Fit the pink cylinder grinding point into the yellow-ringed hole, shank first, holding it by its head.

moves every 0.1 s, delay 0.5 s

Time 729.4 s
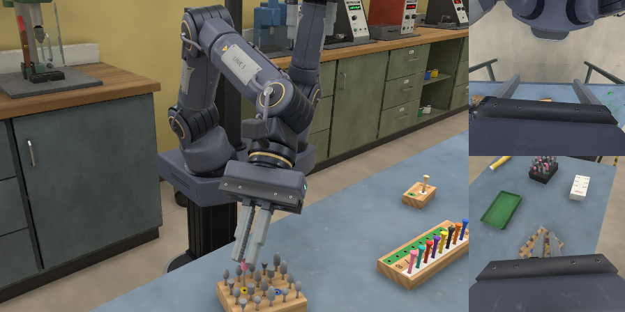C523 R507585366473571435407500538009e489523473 L547530504500600500580500559110e563503574

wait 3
R501502502
R501503502
R500503501
R499502501
R500502501
R500502501
R500504501
R500505501
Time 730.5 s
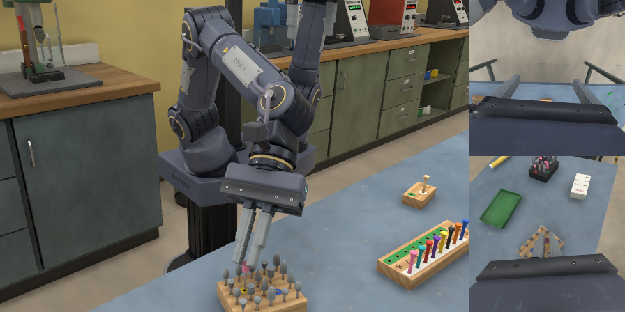C523 R507586366473571435407500538009e490523473 L547530504500600500580500559110e563503574

R500504501
R500504501
R500504502
R500504502
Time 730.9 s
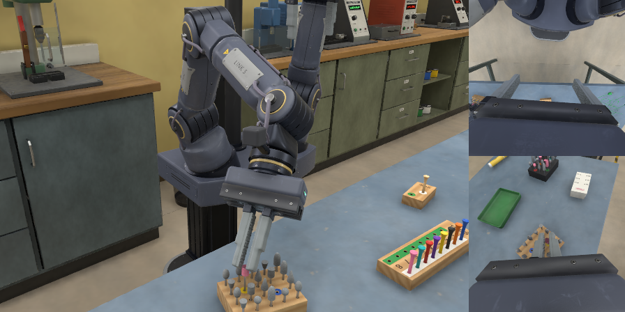C523 R507588366473571435407500538009e490524473 L547530504500600500580500559110e563503574

R500502501
R500501501
hold
hold
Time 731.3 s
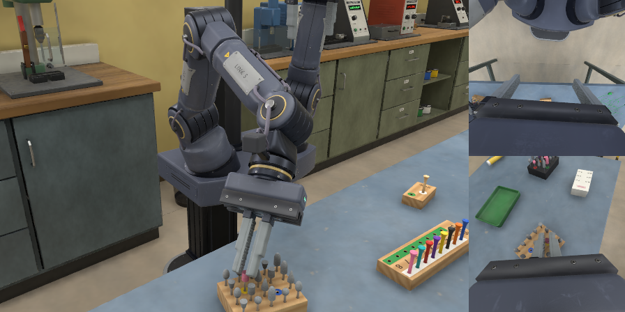C523 R507590366473571435407500538009e490524472 L547530504500600500580500559110e563503574

R500501501500500500511
hold
hold
hold
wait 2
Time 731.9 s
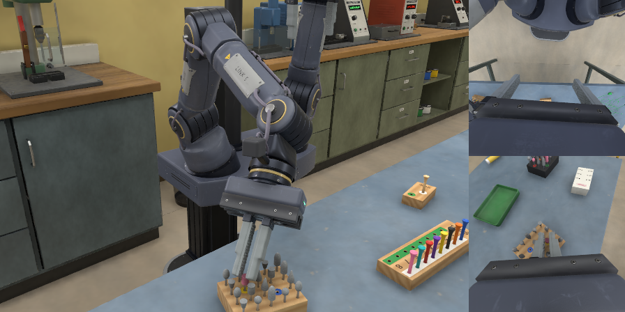C523 R507591366473571434408500538009e491525472 L547530504500600500580500559110e563503574

R500496501 L500499502
R500492501
R500484501
R500475502
R500466502
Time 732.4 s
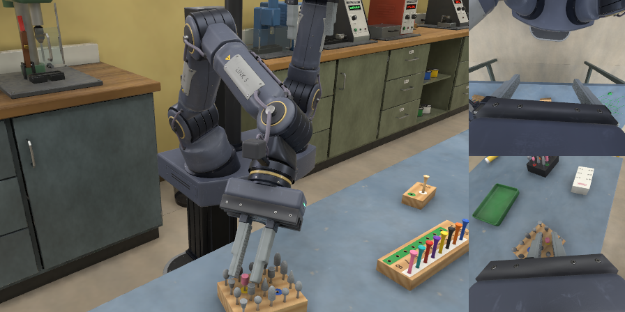C523 R507592366473571435408500538020e491525472 L547530504500600500580500559110e563503574

R500460501
R500459501
R500462501
R501469501
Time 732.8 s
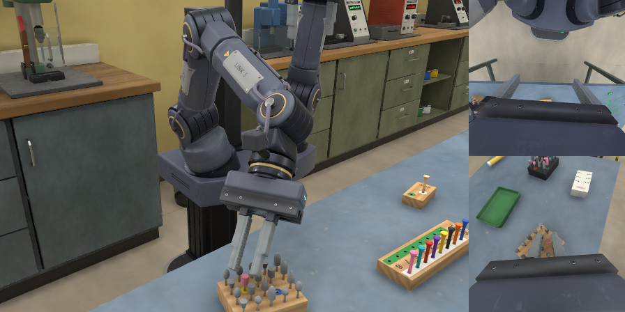C523 R507588366473571435408500538020e490524472 L547530504500600500580500559110e563503574

R500479501
R500488501
R500494502
hold
